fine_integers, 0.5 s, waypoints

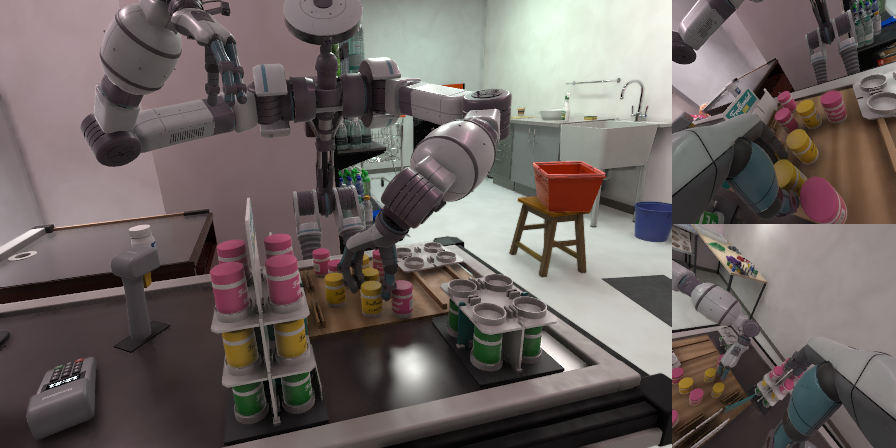R 600 -302 488, 0 0 -100, 91 41 0, 119, tips 21 -14 152, 30 130 154, 6 130 155. L 712 -46 74, -1 0 -100, 82 58 -1, 53, tips 21 -21 153, 29 -94 155, 6 -95 154. Camera 1427 -241 469, -93 17 -31, 20 98 -7
59953,-30196,48799,17035,26391,-39,11900,2127,-1358,15191,2993,12960,15360,576,13028,15451,71178,-4575,7426,-14380,-27862,115,5293,2140,-2123,15333,2936,-9433,15468,588,-9478,15412

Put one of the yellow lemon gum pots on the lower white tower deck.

59926,-30182,48817,17034,26392,-34,11900,2124,-1353,15192,2996,12954,15362,572,13022,15453,71193,-4576,7016,-14390,-27886,107,4491,2140,-2673,15333,2936,-8883,15468,588,-9029,15412
